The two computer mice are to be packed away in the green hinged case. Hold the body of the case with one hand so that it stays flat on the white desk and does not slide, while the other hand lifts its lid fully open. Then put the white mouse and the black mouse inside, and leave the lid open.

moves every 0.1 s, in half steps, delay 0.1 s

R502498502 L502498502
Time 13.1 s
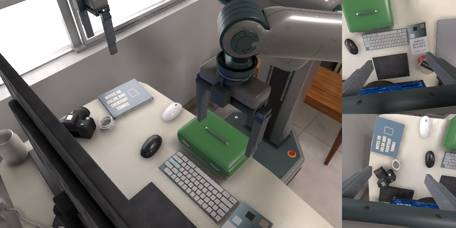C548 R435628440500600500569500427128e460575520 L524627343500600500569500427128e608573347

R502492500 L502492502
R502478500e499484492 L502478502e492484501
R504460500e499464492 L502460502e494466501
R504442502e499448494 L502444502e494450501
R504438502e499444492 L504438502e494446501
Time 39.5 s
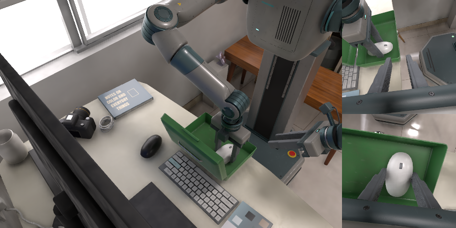C548 R539718388500600500569500427060e484613442 L575690383446571546572510568035e694622345

R500502502
hold
hold
hold
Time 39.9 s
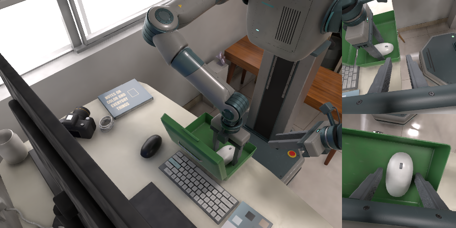C548 R539720389500600500569500428078e485614442 L576690383446571546572510568035e694623346

hold
R500476502
R500450502500502500500
R500418502500508502500
R498402504502516504500
R495398509503528506500
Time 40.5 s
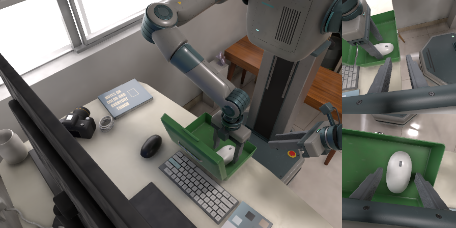C548 R539714388500600500568500427078e484610442 L576690383446571546572510568035e694623345

R487408515505538506500
R473430529507544507500
R454450546509548507500e479452528
R437470562509548509500e469460537
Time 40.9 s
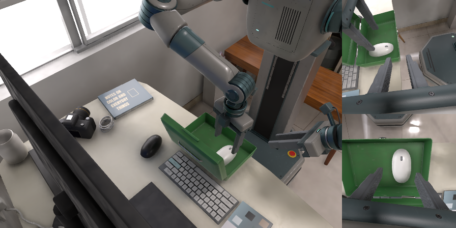C548 R537699390497600503554504416078e483600444 L576690383446571546572510568035e694623345

R426484573507550509500e458470548
R421494578507550509500e455480552
R419496580507550509503e453484557
R419496580509548509500e455482558
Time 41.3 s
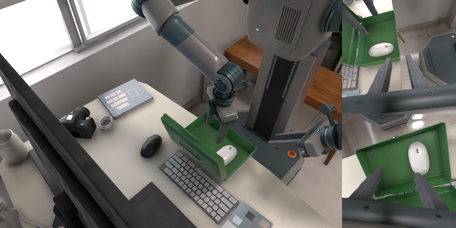C548 R527696400493599508528510405078e477594451 L576690383446571546572510568035e694622345

R419498582509548509500e455486560
R419498580509548509500e458484562
R419498580507550509500
R421498578507550509500
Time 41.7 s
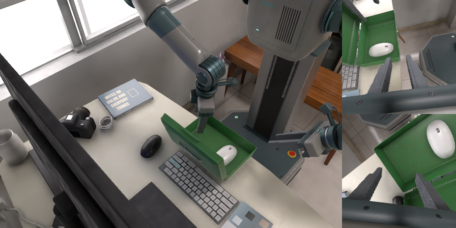C548 R513696413492599514501514401081e470591461 L576690383446571546572510568035e694622346

R420498574509550509500
R420498566509548509500
R421498558509548509503
R422498545507548509500e478496544
